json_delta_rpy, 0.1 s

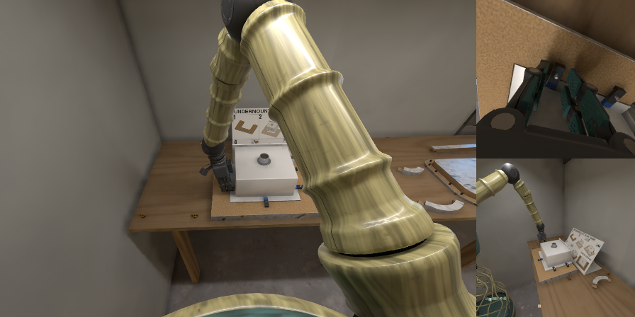R 723 -173 922, -3 -17 -99, 98 -19 0, 30. Base. Head -19 41. Camera 130 -27 1609, 71 -24 -66, -32 -95 0

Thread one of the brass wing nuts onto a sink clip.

{"arm": {"position": {"x": -1.0, "y": 12.2, "z": 4.4}, "rotation": {"roll": 0.9, "pitch": 0.2, "yaw": 10.5}, "grip": 0.39}}
